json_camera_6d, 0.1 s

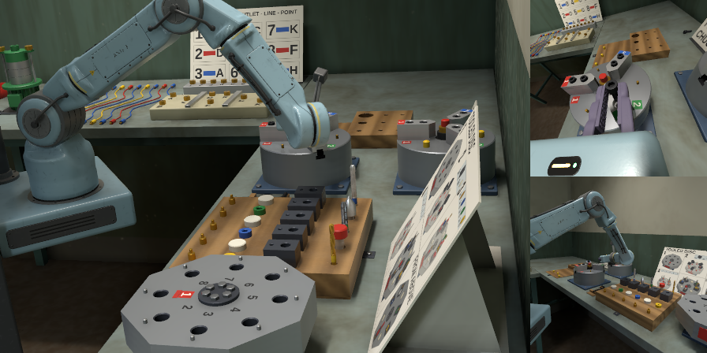R 113 -132 1641, 17 -18 97, 98 -3 -18, 15. Base. Camera 622, -9 -93 -35
{"arm": {"position": [0.113, -0.132, 1.641], "rotation": [-0.065, -0.983, -0.171, 0.983, -0.033, -0.180], "gripper": 0.015}, "base": [0.000, 0.000, 0.000]}

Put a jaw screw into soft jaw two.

{"arm": {"position": [0.113, -0.130, 1.643], "rotation": [-0.080, -0.981, -0.179, 0.982, -0.047, -0.185], "gripper": 0.000}, "base": [0.000, 0.000, 0.000]}
